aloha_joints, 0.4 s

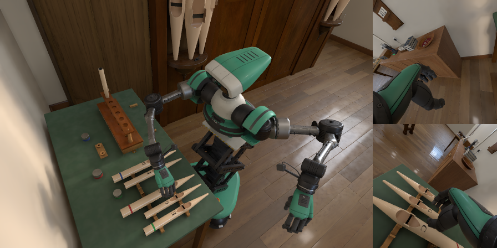R joints 90 17 -82 78 -84 61 152, 527 91 130, 1 -2 -100, 10 99 -2, 38, tips 15 20 125, 21 73 126, 4 73 126, -12 73 122, -27 75 109. L joints 84 133 -60 125 93 -66 28, 303 538 282, 0 -1 -100, -87 -49 0, 62, tips 15 -9 125, 21 -85 126, 4 -86 125, -12 -86 122, -26 -84 111. Torso joints 218. Base. Camera 850 509 1093, -50 -51 -70, -75 66 6
[1.474, 2.317, -1.049, 2.182, 1.624, -1.159, 0.496, 0.64, 0.015, -0.009, 0.125, 0.021, -0.085, 0.126, 0.004, -0.086, 0.125, -0.012, -0.086, 0.122, -0.026, -0.084, 0.111, 1.573, 0.301, -1.435, 1.359, -1.460, 1.058, 2.648, 0.39, 0.015, 0.020, 0.125, 0.021, 0.073, 0.126, 0.004, 0.073, 0.126, -0.012, 0.073, 0.122, -0.027, 0.075, 0.109, 0.218, 0.000, 0.000, 0.000]

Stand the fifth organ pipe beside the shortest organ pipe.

[1.475, 2.318, -1.049, 2.182, 1.625, -1.159, 0.495, 0.64, 0.015, -0.008, 0.125, 0.021, -0.084, 0.126, 0.004, -0.086, 0.125, -0.012, -0.086, 0.122, -0.027, -0.087, 0.109, 1.518, 0.208, -1.461, 1.234, -1.477, 1.003, 2.602, 0.40, 0.015, 0.020, 0.125, 0.021, 0.073, 0.126, 0.004, 0.073, 0.126, -0.012, 0.073, 0.122, -0.027, 0.076, 0.109, 0.218, 0.000, 0.000, 0.000]
